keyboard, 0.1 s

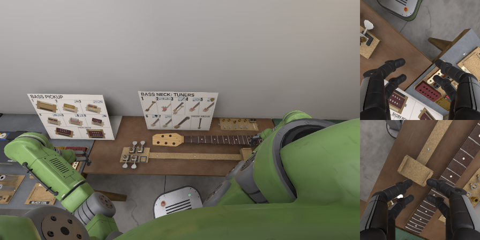R 424 677 261, -12 99 -3, -52 -4 85, 26, tips 18 -21 146, 18 21 147, -18 21 147, -18 -21 147. L -493 655 157, 0 100 0, -78 0 -63, 57, tips 18 37 146, 18 -37 146, -18 -36 146, -18 37 146. Base. Head -16 57. Camera 788, 0 84 54, 100 0 0

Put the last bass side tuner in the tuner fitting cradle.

R> d27 r2 s9 e8 l1
